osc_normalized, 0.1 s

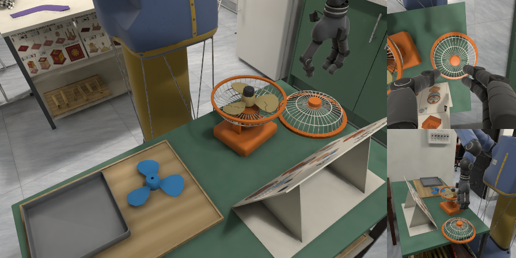R 619 262 205, 1 1 -100, 15 99 2, 49, tips 0 -36 176, 15 35 178, -15 35 178. Camera 1140 -468 755, -64 32 -70, 50 87 -5

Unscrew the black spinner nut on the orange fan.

[-0.018, -0.120, 0.064, 0.003, 0.001, -0.080, 0.35, 0.000, 0.000, 0.000, 0.000, 0.000, 0.000, 0.000, 0.000, 0.000]
